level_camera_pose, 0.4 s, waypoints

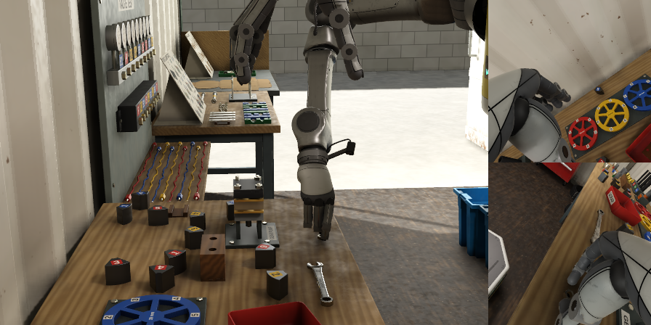R 154 491 1277, 0 100 0, -3 0 -100, 11, tips 16 31 122, 18 70 124, 7 47 80, -11 44 71. L 60 83 730, 0 100 0, 100 0 2, 104, tips 9 10 133, 25 -112 135, 6 -113 135, -11 -113 131. Base. Camera 1349, 0 25 97, 100 2 0
R538623569500600500497500400011t500500500i500500500m500500500r500500500 L515521432500600500600500502104t500500500i500500500m500500500r500500500 B500500500

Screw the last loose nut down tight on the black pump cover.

R538623569500600500497500400000t501508500i501492500r499500499
